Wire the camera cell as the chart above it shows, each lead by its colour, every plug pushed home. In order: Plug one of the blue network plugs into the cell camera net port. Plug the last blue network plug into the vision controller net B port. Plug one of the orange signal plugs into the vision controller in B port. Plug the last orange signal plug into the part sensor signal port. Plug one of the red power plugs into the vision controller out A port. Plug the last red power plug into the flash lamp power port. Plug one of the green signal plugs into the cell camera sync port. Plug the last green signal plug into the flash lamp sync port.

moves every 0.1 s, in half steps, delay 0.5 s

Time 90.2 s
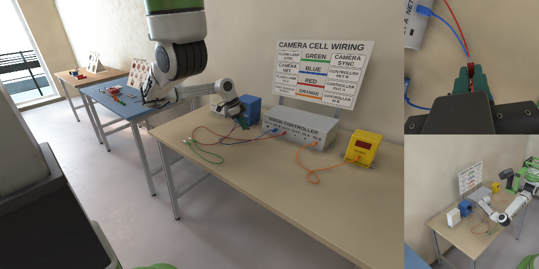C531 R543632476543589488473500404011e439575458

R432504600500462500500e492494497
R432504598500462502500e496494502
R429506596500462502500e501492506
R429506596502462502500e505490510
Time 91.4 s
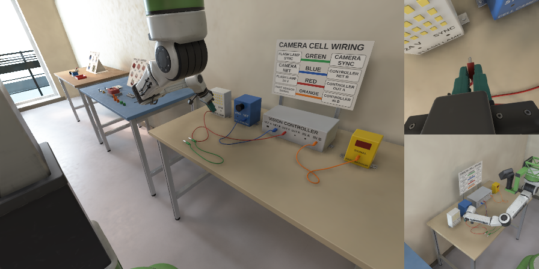C531 R504634539538589523553499415011e435571458

R522508518
hold
hold
hold
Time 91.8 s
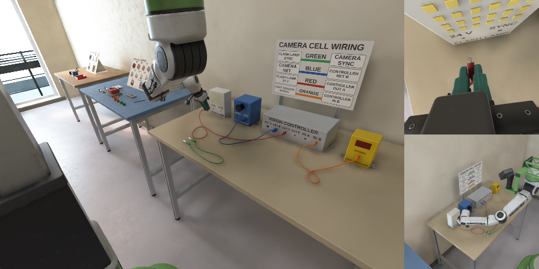C531 R497640557533590530568499427011e446570465

hold
R502500500
R506500503
R509498505
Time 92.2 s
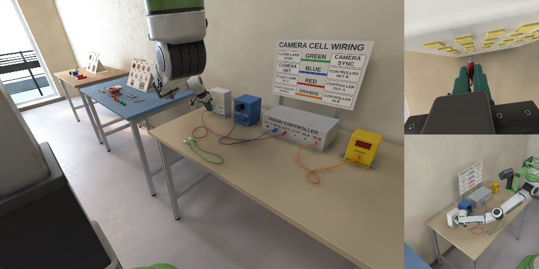C531 R501643562532590531569500428011e454570469

R509498507
R507498507
R507500507
R509500509
R511498511
R511498511
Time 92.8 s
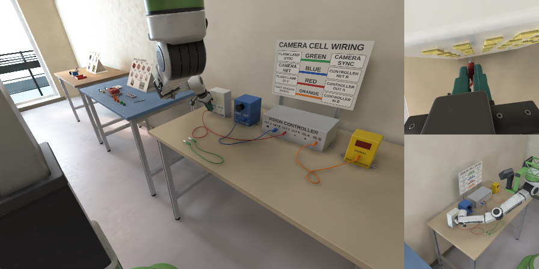C531 R502643562532590530569500427011e455570469

R513498513
R513498511
hold
hold
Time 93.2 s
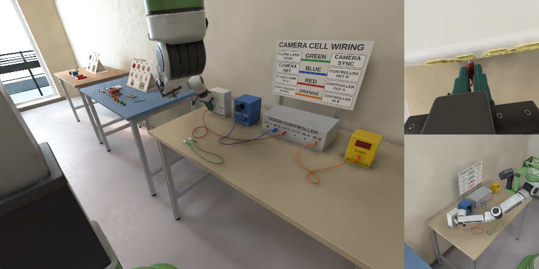C531 R503643563532590530569500428011e457570470

R504498504
R500498498
R498498496
hold
